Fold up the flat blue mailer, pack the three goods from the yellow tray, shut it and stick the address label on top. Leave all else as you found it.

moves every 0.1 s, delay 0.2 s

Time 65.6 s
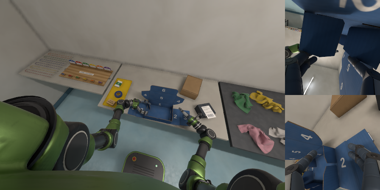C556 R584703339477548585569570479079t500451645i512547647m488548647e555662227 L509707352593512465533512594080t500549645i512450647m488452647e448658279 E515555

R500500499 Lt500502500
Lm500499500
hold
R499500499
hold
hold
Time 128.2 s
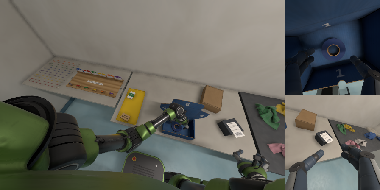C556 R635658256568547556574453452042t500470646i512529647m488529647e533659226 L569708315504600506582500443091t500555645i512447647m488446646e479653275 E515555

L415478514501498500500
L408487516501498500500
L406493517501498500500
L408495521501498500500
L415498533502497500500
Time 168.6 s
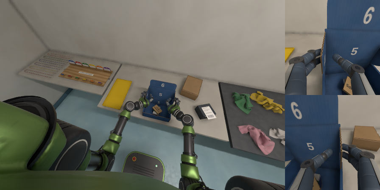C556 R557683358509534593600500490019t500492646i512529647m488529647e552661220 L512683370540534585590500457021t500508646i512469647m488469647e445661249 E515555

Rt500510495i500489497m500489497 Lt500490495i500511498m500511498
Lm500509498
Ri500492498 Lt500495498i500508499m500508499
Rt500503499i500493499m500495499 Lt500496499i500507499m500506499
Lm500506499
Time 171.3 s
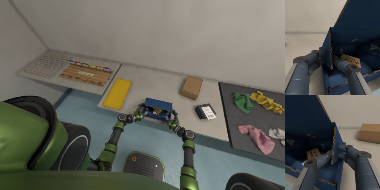C556 R554701339493521598600499507001t500501642i512520645m488519646e548660209 L506700352556520580582500443001t500497642i512479645m488480646e443660238 E515555

hold
Rt500503498i500497499m500497499
R500500500t500499500i500501500m500501500
R501500500t500498500i500502500m500502500
R503500500t500497500i500503500m500503500
R504499498t500496500i500504500m500504500
R504499496t500485501i500509500m500509500
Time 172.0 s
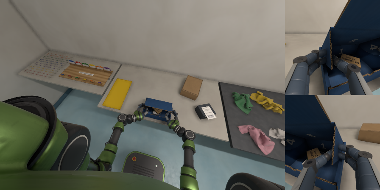C556 R554701339493521598600499508004t500500642i512522646m488520646e548660209 L506701352556520580582500442001t500497642i512479645m488480646e443660238 E515555

R501496488497500499500t500474503i500517501m500519501 Lt500491494i500506499m500507498
R499492478493498499500t500469503i500524501m500524501
R498488469489497499500t500465502i500528501m500527500
R501486465486495499500t500466500i500529500m500527499
R513486467485493498500t500475499i500519499m500518499
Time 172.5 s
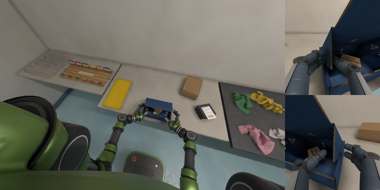C556 R554700335492525597600499508053t500472646i512542647m488541647e546660207 L506701352557520580582500442000t500497642i512479645m488480646e443660238 E515555

R528487474485491498500t500486499i500508499m500508499
R542488479485490497500t500494500i500498500m500499500
R550489483486489497500i500495500m500496500
R545476487485488497500i500494500
R532456493484488496500
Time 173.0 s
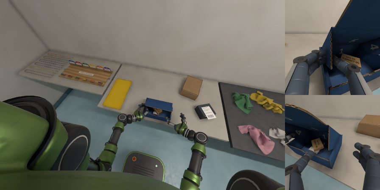C556 R562695324483543589598499519103t500442645i512563647m488560646e542659205 L506701352557520580582500442000t500497642i512479645m488480646e443660238 E515555

R518437500484490494500
R507427505485495493500
R493431516486498487500
R478441530487499479500
R464453543488500471500
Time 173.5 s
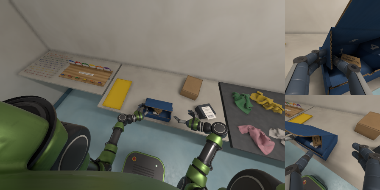C556 R571677323476560576595498531100t500441646i512558647m488558646e549661218 L506701352556520580582500442000t500497642i512479645m488480646e443660238 E515555

R455461551490501467500 Lt500490494i500506500
R450468550493503467500
R447475545495504470500
R449487531496503477500
R453501516495501486500
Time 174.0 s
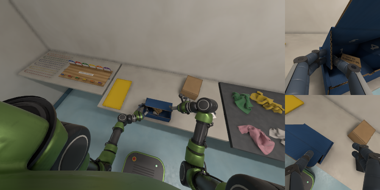C556 R559662339503576565589468533100t500441646i512558647m488558646e556661236 L506701351556520580582500442000t500497642i512479646m488480646e443660237 E515555

R459512503495499493500
R462519495495498497500
R464522492
R464523491
R470519492
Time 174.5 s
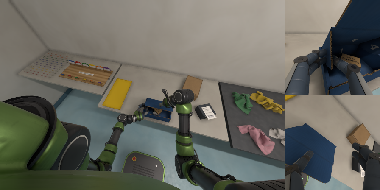C556 R542663344517578560583456534100t500441646i512558647m488558646e552659245 L506701351556520580582500442000t500497642i512479646m488480646e443660237 E515555

hold
R490506496
Rt500497499
R499502498
Rt500495499
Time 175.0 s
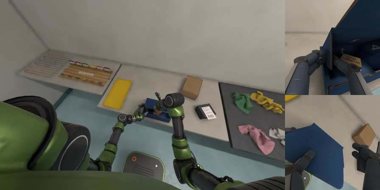C556 R533669342517579559583456535096t500445646i512558647m488558646e550660242 L506701351556520580582500442000t500497642i512479646m488480646e443660237 E515555

Rt500494499 Li500505499
Rt500493499 L499499500t500495497i500502499m500503499
Rt500493499 L498500500t500501500i500500501m500499500
Rt500493499 L497500501t500502500i500498500m500498500
Rt500493499 L495500501t500503500i500497500m500497500
L495500500t500503500i500496500m500496500
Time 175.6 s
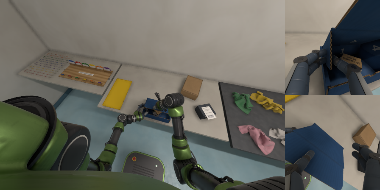C556 R533669342516579559583456535098t500443646i512558647m488558646e550660241 L506701351557520580582500442001t500497642i512479646m488479646e443660237 E515555

L494499498t500516501i500491500m500491500
L492496490498501502500t500527501i500485500m500485500
Rt500498499 L489491479494502505500t500530501i500489500m500489500
L485486472490504507500t500519501i500496500m500495500
Rt500499499 L481484470488506509500t500508501i500502500m500502500
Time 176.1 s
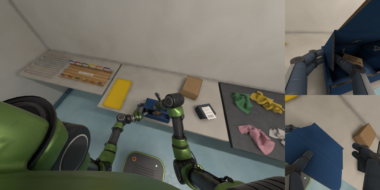C556 R533669342516579559583456535102t500439645i512558647m488558646e550660241 L504701351557521580581500442025t500512644i512470646m488470646e444660237 E515555

Rt500499500 L472484479488508510500t500501501i500505500m500505500
Rt500499500 L461486492488510510500i500505500m500505500
R500502497499501501500t500500501 L452488504489511510500
R499507492498503502500 L447489511489511509500
R498511488497505504500t500501500 L457486523485502509500
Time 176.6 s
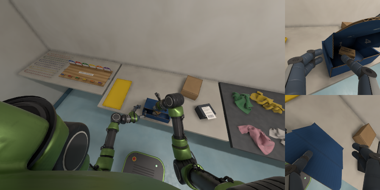C556 R533669342516579559583456535102t500439645i512558647m488558646e550660242 L496696343560537571576500436045t500531645i512468646m488468646e446659230 E515555

R497514485497506505500 L474481538479487510500
R497514484497507505500 L494476552474473511500
R497515483496507505500 L508473559470464511500
R498515484496507505500t500499500 L524477556471468513500
R497516485496508506500 L540485549473480515500
